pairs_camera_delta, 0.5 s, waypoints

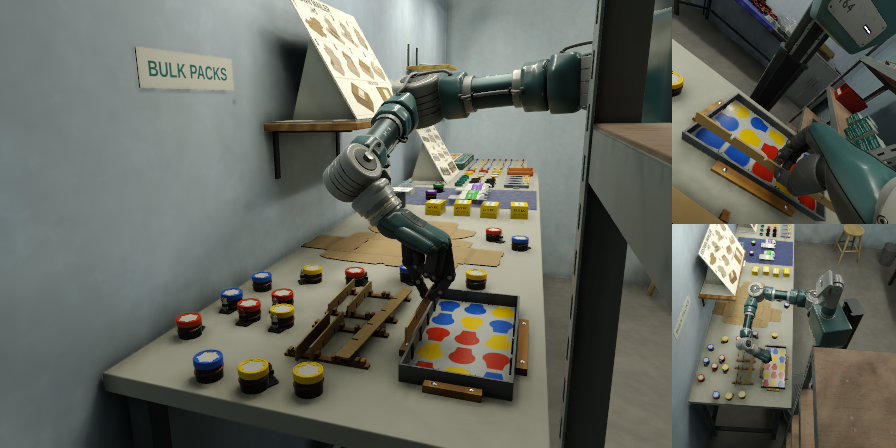R 148 105 786, 11 97 21, 93 -2 -37, 0, tips 15 40 124, 23 52 125, 5 52 125, -10 43 56, -22 41 51. Base. Camera 367, -3 -97 -23

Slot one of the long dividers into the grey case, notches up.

position x=+81 y=+17 z=-26 rotation rx=-0.3 ry=+0.5 rz=-0.4 thumb thumb_x=+2 thumb_y=+15 thumb_z=-6 index index_x=-2 index_y=-7 index_z=-3 middle middle_x=+0 middle_y=-7 middle_z=-3 ring ring_x=+0 ring_y=-1 ring_z=+0 little little_x=+0 little_y=+0 little_z=+0 | base forward=+0 left=+0 turn_left=+0.0
